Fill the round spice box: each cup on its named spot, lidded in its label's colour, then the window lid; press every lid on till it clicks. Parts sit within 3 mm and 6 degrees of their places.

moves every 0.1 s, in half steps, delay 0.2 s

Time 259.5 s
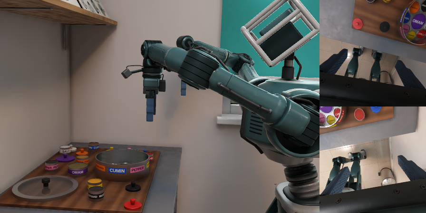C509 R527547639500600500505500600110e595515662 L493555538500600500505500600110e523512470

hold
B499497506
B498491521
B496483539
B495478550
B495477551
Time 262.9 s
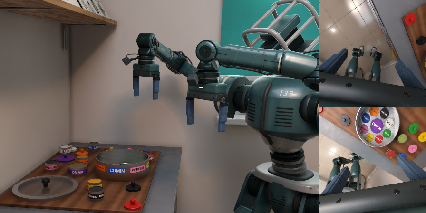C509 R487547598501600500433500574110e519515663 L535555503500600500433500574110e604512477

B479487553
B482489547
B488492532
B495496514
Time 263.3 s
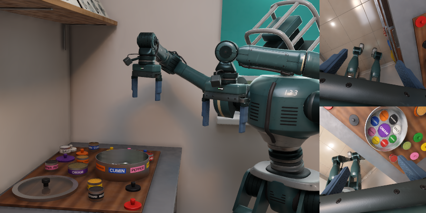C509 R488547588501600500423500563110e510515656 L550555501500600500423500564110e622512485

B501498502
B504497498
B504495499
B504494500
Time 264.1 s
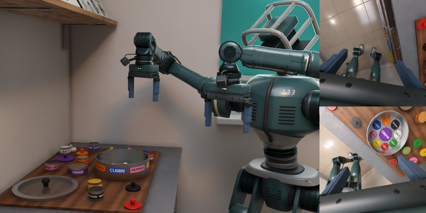C509 R485547586501600500421500562110e506515655 L549555501500600500421500562110e621512487

hold
B500498500
hold
B501498500
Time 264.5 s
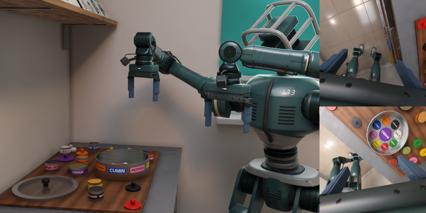C509 R485547587501600500421500562110e506515655 L549555501500600500421500562110e621512487

B502498500
B502498500
B502498500
B502497500
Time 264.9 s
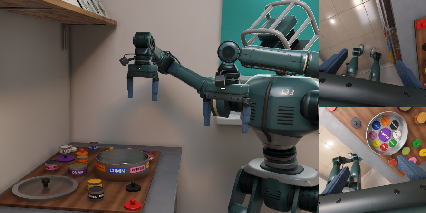C509 R484547587501600500421500562110e505515655 L548555501500600500421500562110e620512487

B502497500
B502497500
B502496500
B502496500
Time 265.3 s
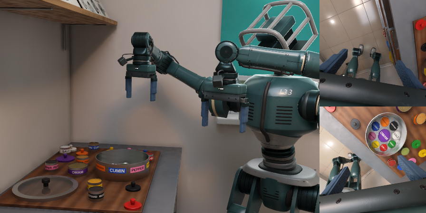C509 R482547587501600500421500562110e503515655 L546555501500600500421500562110e619512487

B502496500
B502496500
B503496500
B503496500
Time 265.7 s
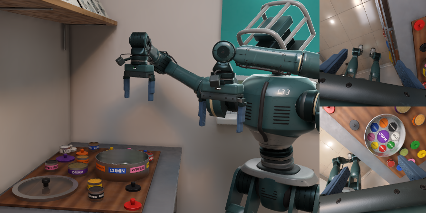C509 R480547587501600500421500562110e501515656 L544555502500600500421500562110e617512487

B503496500
B503496500
B503495500
B503495500
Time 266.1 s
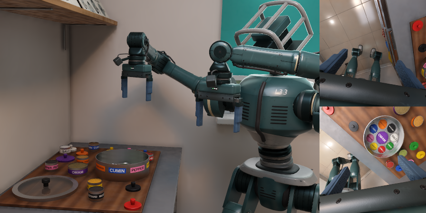C509 R478547587501600500421500562110e499515656 L542555502500600500421500562110e614512487

B503495500
B503496500
B502496500
B502496500
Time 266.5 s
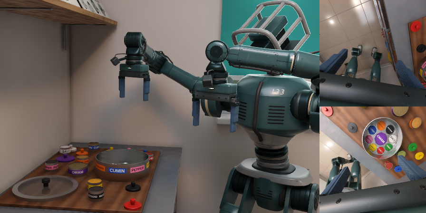C509 R476547588501600500421500562110e496515656 L540555502500600500421500562110e612512488

B503495500
B503495500
B503496500
B503496500
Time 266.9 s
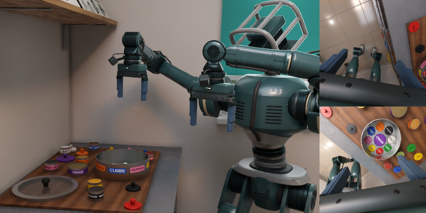C509 R473547588501600500421500562110e494515656 L537555502500600500421500562110e610512488

B503496500
B502496501
B502496500
B502497500
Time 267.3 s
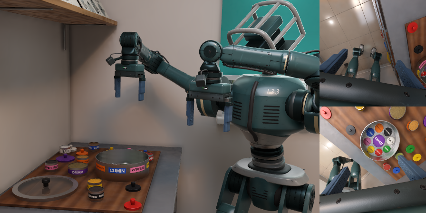C509 R471547588501600500421500561110e492515657 L535555502500600500421500562110e608512488

B502497500
B502497500
B502497500
B502497500
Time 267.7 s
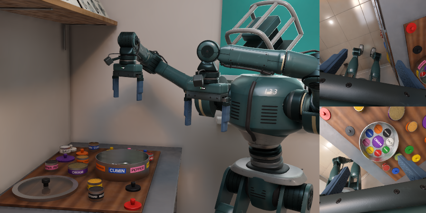C509 R470547588501600500421500562110e490515657 L534555503500600500421500562110e606512488

hold
B501498500
hold
B501498500
